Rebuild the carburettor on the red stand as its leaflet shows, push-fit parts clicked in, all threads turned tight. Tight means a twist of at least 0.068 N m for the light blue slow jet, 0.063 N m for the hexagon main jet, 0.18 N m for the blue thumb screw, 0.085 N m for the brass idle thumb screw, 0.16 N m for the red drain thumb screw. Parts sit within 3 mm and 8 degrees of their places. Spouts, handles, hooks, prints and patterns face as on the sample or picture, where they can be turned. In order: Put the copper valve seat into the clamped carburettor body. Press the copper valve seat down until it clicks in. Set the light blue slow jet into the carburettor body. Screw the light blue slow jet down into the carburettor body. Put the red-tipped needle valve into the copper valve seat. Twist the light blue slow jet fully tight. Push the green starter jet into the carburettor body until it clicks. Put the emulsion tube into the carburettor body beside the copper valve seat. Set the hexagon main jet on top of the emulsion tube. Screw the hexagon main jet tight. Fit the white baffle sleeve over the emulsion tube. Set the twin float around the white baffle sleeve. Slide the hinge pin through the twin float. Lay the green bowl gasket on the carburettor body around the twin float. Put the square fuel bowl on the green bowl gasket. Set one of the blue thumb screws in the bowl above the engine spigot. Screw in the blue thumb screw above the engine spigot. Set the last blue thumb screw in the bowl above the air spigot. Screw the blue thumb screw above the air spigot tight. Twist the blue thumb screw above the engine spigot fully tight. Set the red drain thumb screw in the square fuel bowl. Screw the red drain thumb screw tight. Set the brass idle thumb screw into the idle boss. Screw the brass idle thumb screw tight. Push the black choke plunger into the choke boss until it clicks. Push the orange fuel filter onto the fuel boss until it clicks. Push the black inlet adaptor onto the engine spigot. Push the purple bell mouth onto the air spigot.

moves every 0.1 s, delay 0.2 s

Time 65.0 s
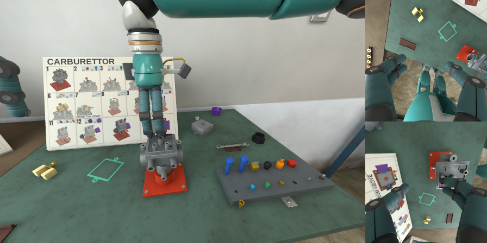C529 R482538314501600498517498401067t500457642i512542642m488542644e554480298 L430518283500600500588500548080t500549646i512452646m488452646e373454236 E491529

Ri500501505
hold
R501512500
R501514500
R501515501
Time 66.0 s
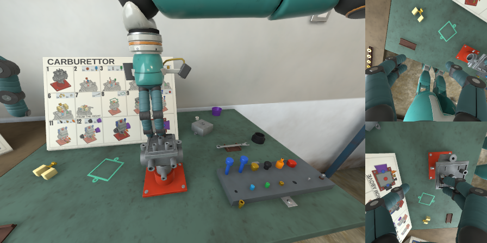C529 R482538314501600497517497401067t500457642i512541643m488542644e554480298 L430518283500600500588500548080t500549646i512452646m488452646e373454236 E491529

hold
R501514500509501502500
R502511500513501503500
R501511500511501503500i500504505
R501513501507501502500i500504505
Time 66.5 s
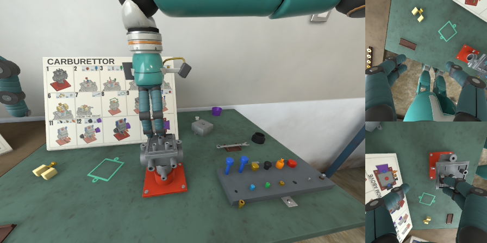C529 R482537314501600501516501401067t500457642i512542643m488542644e554480298 L430518283500600500588500548080t500549646i512452646m488452646e373454236 E491529

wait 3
R501516502i500505504
hold
R501518502
R501519502
R501521502
R501522502
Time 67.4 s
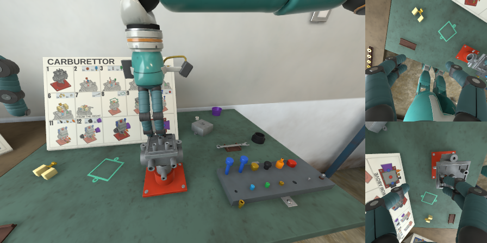C529 R482537314499600505516505401067t500457642i512542644m488542644e556479299 L430517283500600500588500548080t500549646i512452646m488452646e373454236 E491529

R501523502
R501524502i500505504
R501525502
R501526502
R501527501
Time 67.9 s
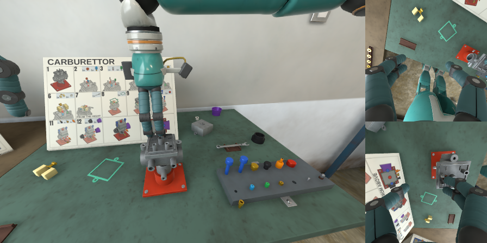C528 R482537314499600504516504401067t500457642i512542643m488542644e556479299 L430518283500600500588500548080t500549646i512452646m488452646e373454236 E491529

R499501502500500500500i500504505 L499501502
hold
hold
Ri500501501
hold
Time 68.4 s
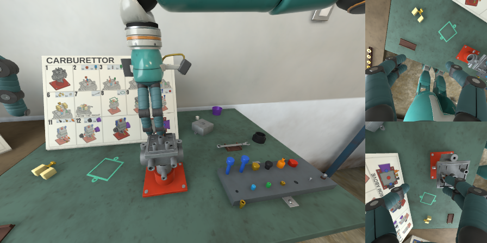C529 R482536314501600501517501401069t500457642i512546646m488542644e555478298 L430517283500600500588500548080t500549646i512452646m488452646e373454236 E491529

R500504500t500502497i500498497m500497495
R500500500t500507492i500488485m500488487
R500492500t500512488i500487485
R501481500500501501500t500510490i500494494m500489492
R504477498500504500500t500507494i500508508m500491497
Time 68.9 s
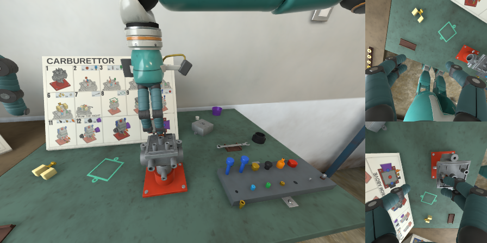C529 R482536314500600503516503401056t500462638i512537639m488534636e556478298 L430517283500600500588500548080t500549646i512452646m488452646e373454236 E491529

R517484493500514500500i500509510m500488499
R531494487499526501500t500502499m500489499
R541510484499531501500t500504500m500495500
R544522482499531500500t500508500m500496500
R545528481499530500500t500509500
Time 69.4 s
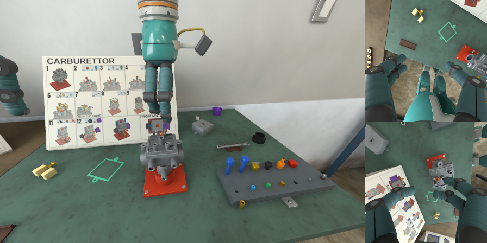C529 R491528311499600504489504401041t500471629i512542643m488519630e564474299 L430517283500600500588500548080t500549646i512452646m488452646e373454236 E491529

R544528481499530501500t500500499i500497499m500498499
R545529482499530500500t500504497i500489497m500494497
R545528482498530500500t500499500i500493491m500499500
R546528481498531500500t500505501i500490488m500501501
R544528482499530500500t500499502i500493491
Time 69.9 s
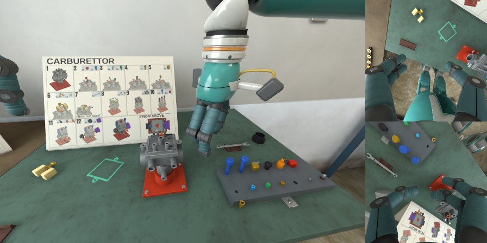C529 R515542301501600503438503422029t500479628i512536641m488514629e588482293 L430517283500600500588500548080t500549646i512452646m488452646e373454236 E491529

R537528485500524500500t500500501i500492495
R528528488499518500500t500501500i500491498
R516526493499510500500t500503500i500489500
R506521498500504500500i500495500
R502513499t500502500i500495500
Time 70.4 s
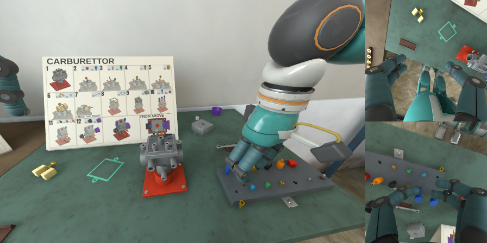C529 R535556293501600501410501456023t500480630i512523630m488516630e608489281 L430517283500600500588500548080t500549646i512452646m488452646e373454236 E491529

Rt500503497i500497498m500496498
R500501500t500509494i500492496m500491496
Rt500500499i500499500m500499500
Rt500503499i500496499m500497499
Rt500495503i500502502m500505502
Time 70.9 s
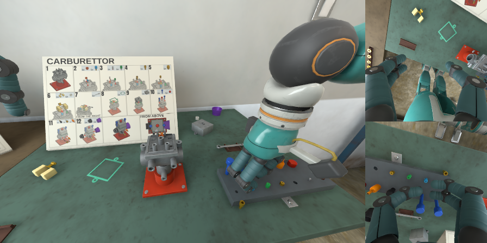C529 R536561293501600502409502458009t500487626i512515628m488511628e609492279 L430517283500600500588500548080t500549646i512452646m488452646e373454236 E491529

Rt500497503
Rm500504502
R500501500t500501501i500499501m500500501
R500506500499500500500t500503499i500499500m500499500
R500513500498500501500t500502500i500498500m500498500
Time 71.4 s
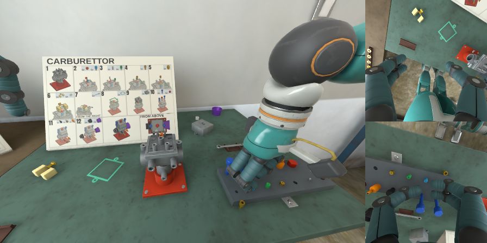C529 R536561293501600502409502458015t500483629i512516630m488515630e609492279 L430517283500600500588500548080t500549646i512452646m488452646e373454236 E491529

R500514500t500502500i500499500
R500511500t500500501
R500508499
R500506499
R500503500
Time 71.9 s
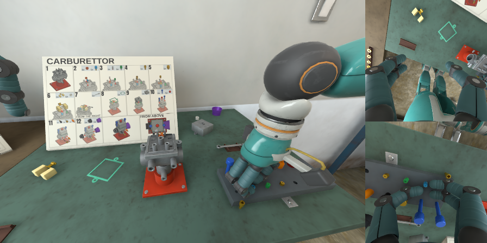C529 R536566293500600500409500458011t500486629i512514630m488513630e609495279 L430517283500600500588500548080t500549646i512452646m488452646e373454236 E491529

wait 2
Rt500503500i500497500m500497500
Rt500505500i500495500m500495500
hold
Rt500504500i500495500m500495500
Rt500504500i500495500m500495500
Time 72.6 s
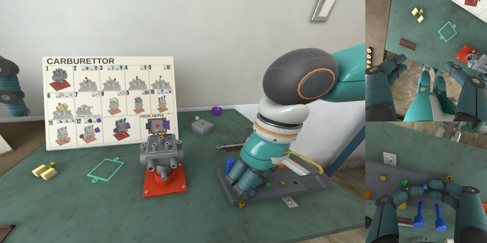C529 R536567293500600500409500458007t500488630i512512630m488511630e608496278 L430518283500600500588500548080t500549646i512452646m488452646e373454236 E491529

Rt500499499i500499500m500498500
Rt500501498i500499499m500500499
Rt500502497i500498498m500500499
Rt500504498m500499499
hold
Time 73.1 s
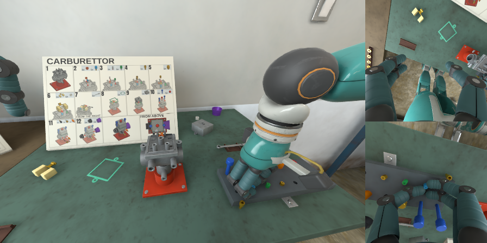C529 R536567293500600500409500458001t500490630i512509631m488506630e609495278 L430518283500600500588500548080t500549646i512452646m488452646e373454236 E491529

hold
Ri500497499
hold
hold
R500496500
R500492500
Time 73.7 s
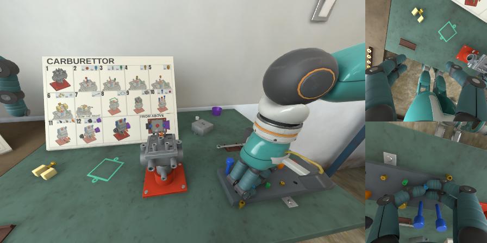C529 R536567293500600500409500458000t500490629i512509630m488506629e609495278 L430518283500600500588500548080t500549646i512452646m488452646e373454236 E491529

R500487500
R499482500500498500500
R497472500500488500500
R495464500499476499500e497475509
R493463501499468499500e495474511
